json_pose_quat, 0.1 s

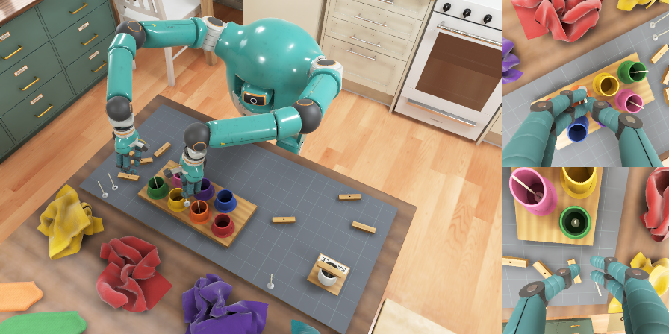R 619 -172 143, 11 4 -99, 98 14 11, 13, tips 0 -16 145, 12 15 146, -12 14 146. L 629 55 191, 15 -18 -97, -50 -86 9, 0, tips 0 6 145, 12 -6 146, -12 -3 146. Base. Camera 1129 569 1207, -52 -31 -79, -51 86 1
{"right": {"position": [0.619, -0.172, 0.143], "rotation": [0.028, 0.655, 0.753, 0.048], "gripper": 0.013, "thumb": [0.000, -0.016, 0.145], "index": [0.012, 0.015, 0.146], "middle": [-0.012, 0.014, 0.146]}, "left": {"position": [0.629, 0.055, 0.191], "rotation": [0.069, 0.961, -0.251, 0.095], "gripper": 0.000, "thumb": [0.000, 0.006, 0.145], "index": [0.012, -0.006, 0.146], "middle": [-0.012, -0.003, 0.146]}, "base": [0.000, 0.000, 0.000]}

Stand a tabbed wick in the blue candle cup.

{"right": {"position": [0.656, -0.212, 0.140], "rotation": [0.039, 0.633, 0.771, 0.059]}, "left": {"position": [0.590, 0.080, 0.206], "rotation": [0.070, 0.961, -0.251, 0.091], "thumb": [0.000, 0.004, 0.144], "index": [0.012, -0.003, 0.145], "middle": [-0.012, -0.001, 0.145]}}
